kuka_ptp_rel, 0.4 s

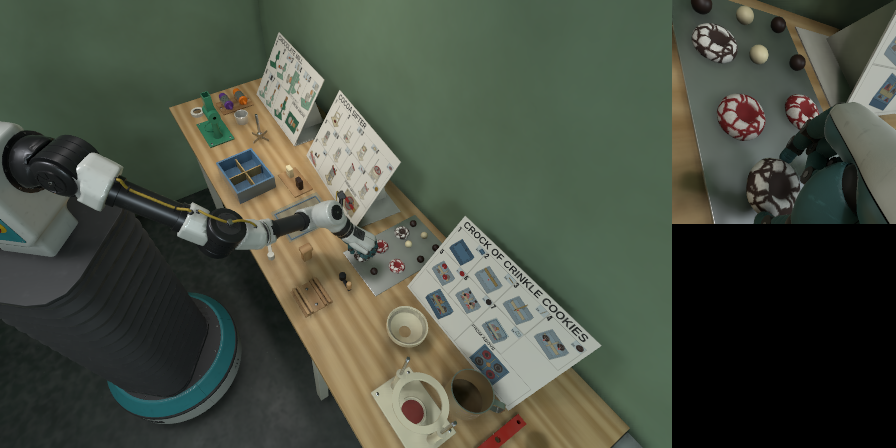R joints -7 56 50 23 -48 82, 209 -797 36, 0 -2 -100, -6 -100 2, 31, tips 15 14 124, 15 76 125, 6 44 70, -10 40 62, -21 40 56. Torso joints 439. Base. Camera -461 -803 1072, 60 8 -80, 14 -99 0

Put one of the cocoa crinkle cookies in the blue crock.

PTP_REL {A1 -9.97, A2 9.19, A3 19.04, A4 6.09, A5 -11.66, A6 12.59}
GRIP(15.6)
SET_index({index_x -0.3, index_y -1.2, index_z 0.2})
SET_middle({middle_x 0.0, middle_y 0.1, middle_z -2.7})
SET_ring({ring_x 0.1, ring_y -0.1, ring_z -2.5})
SET_little({little_x -0.8, little_y 1.5, little_z -2.2})
